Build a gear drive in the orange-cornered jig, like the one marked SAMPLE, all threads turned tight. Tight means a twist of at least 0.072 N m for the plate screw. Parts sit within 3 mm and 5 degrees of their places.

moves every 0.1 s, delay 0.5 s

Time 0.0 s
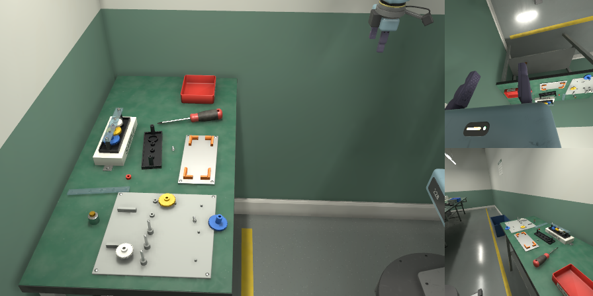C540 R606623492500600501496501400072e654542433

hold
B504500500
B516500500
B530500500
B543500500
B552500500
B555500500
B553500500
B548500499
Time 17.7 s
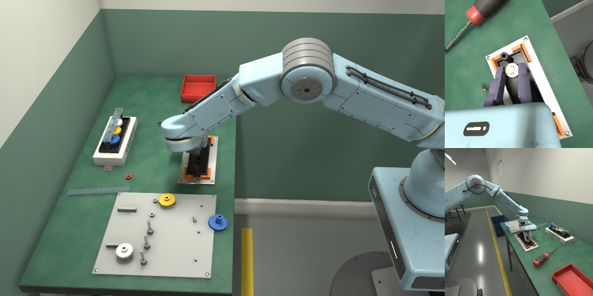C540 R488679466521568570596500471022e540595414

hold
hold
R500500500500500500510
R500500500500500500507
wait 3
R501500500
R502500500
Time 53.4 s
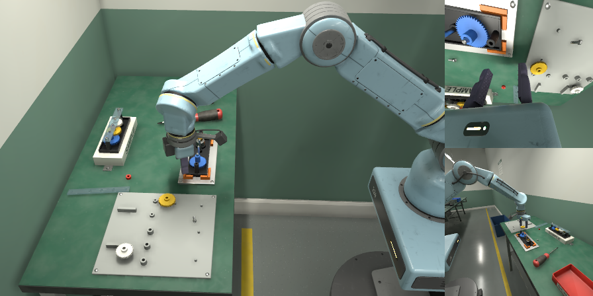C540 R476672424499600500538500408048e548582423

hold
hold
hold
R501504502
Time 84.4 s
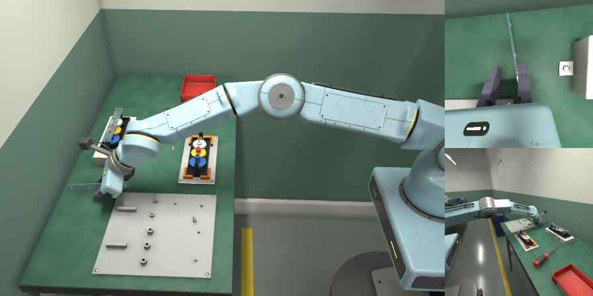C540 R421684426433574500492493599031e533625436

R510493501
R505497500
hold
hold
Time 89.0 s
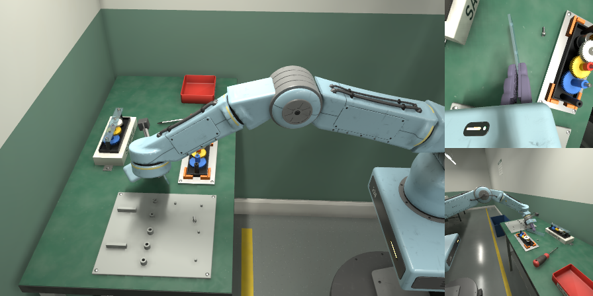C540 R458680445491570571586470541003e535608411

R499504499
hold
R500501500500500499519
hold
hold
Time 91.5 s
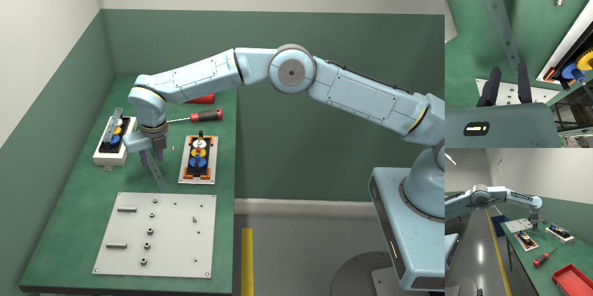C540 R459678444499600501591500542031e538608440

R498515501
R499508500
R500503500
hold
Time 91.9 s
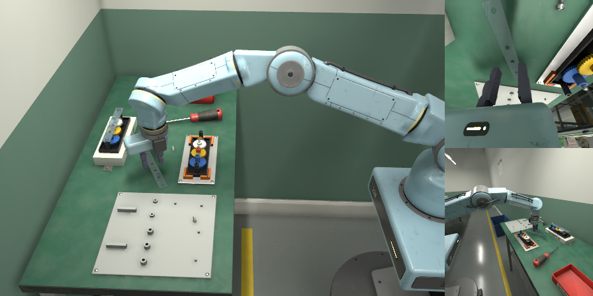C540 R458681445499600501591500542031e538610440

R500500500
R500499500499499500469
hold
R500500500500500500500
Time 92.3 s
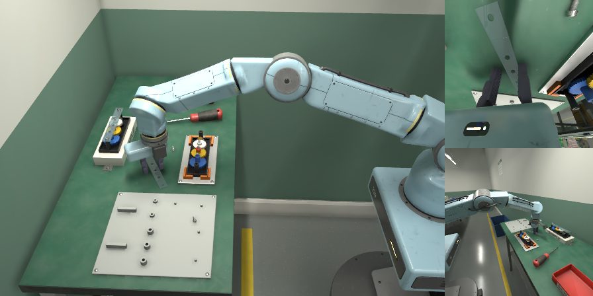C540 R458686445499600501591500542031e537614440

hold
hold
hold
hold
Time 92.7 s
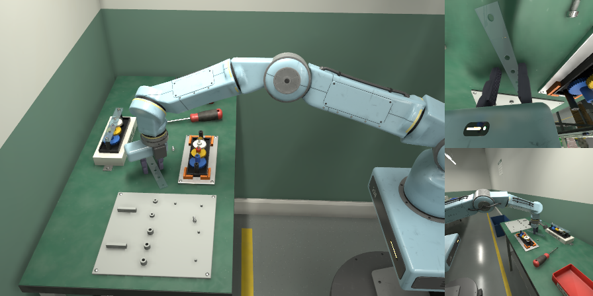C540 R458686445499600501590501543029e537614440

hold
R500496500
R502490501500501500500
R509483503500504500500
R517479505500508499500
R527478508500513500500
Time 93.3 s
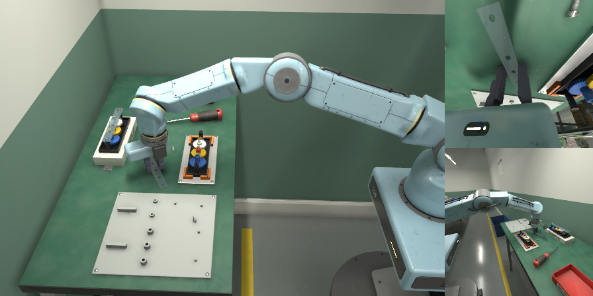C540 R458686445499600501590501543021e537614440

R536480511500517500500
R543481513500519500500e530453517
R543483513500519499500
R537488511500517499500
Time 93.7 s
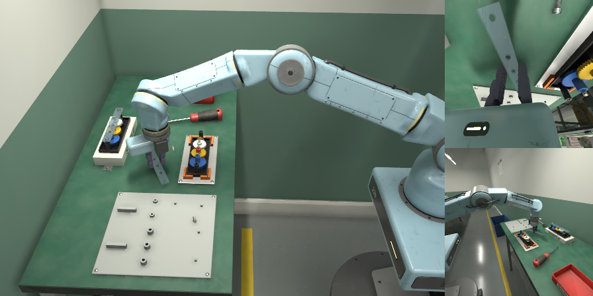C540 R460681446499600501592501539021e538609441

R529494509500514500500
R518501505500508500500
R509504503500504500500
hold
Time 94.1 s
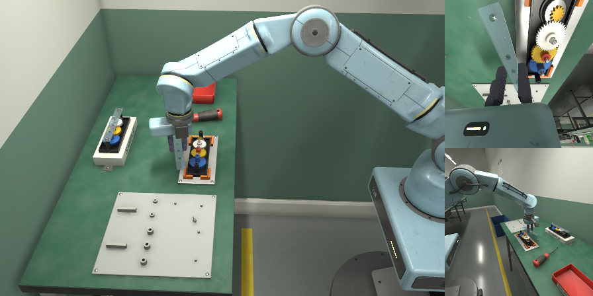C540 R477672451499600501599501514021e549590447

R500502500
hold
hold
R500501500
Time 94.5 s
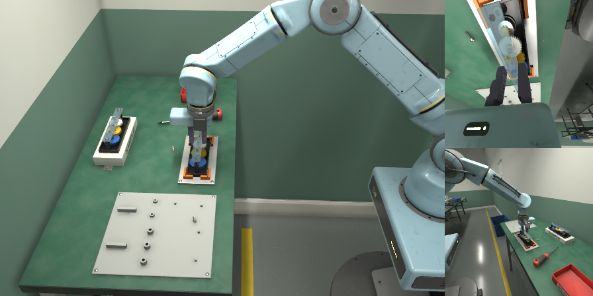C540 R488670454499600501600501497021e558579450

R499502500
R499503500
R500504500
R500506500
R500506500
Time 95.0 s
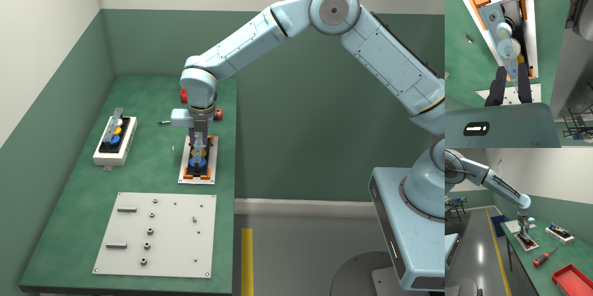C540 R488671454499600501600501496021e558579450

R500504500
hold
hold
R500501500501501500510
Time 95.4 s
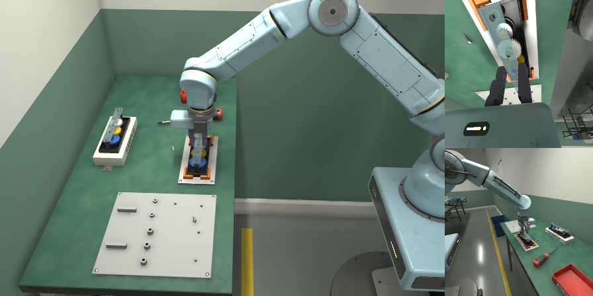C540 R488673454499600501600501496021e557580450

R500501500501501500508
R500500500500500500500
hold
hold
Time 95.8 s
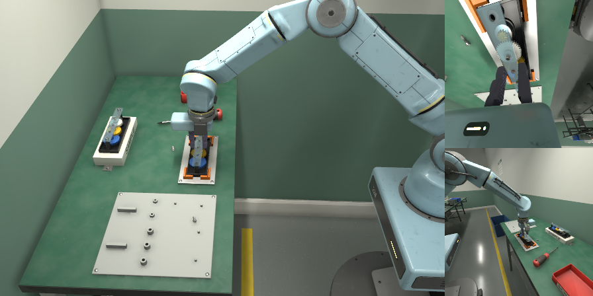C540 R488674454499600501600501496021e557580450

R501499500
R502499500
hold
hold
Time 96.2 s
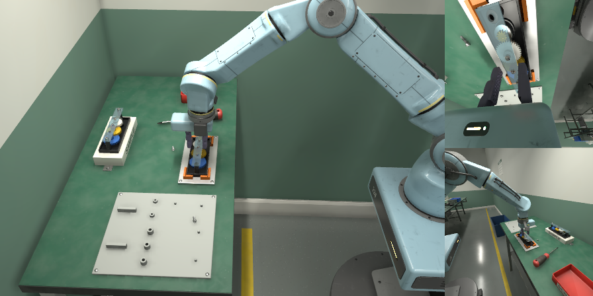C540 R488674454499600501600501495029e557580450

hold
R499495500
R499490500500502500500
R497488501500511500500
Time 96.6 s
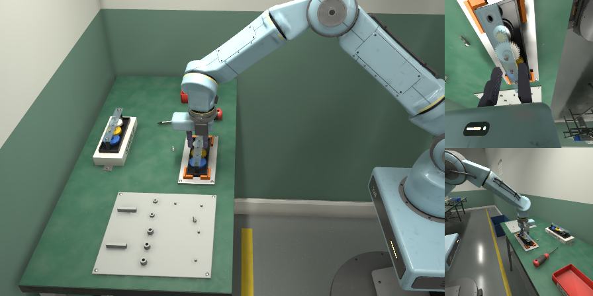C540 R488674454499600501600501495029e557580450

R494489503500521500485
R490494505500532500500
R488499505500541500500
R486503505500546500500
R486504506500547500500
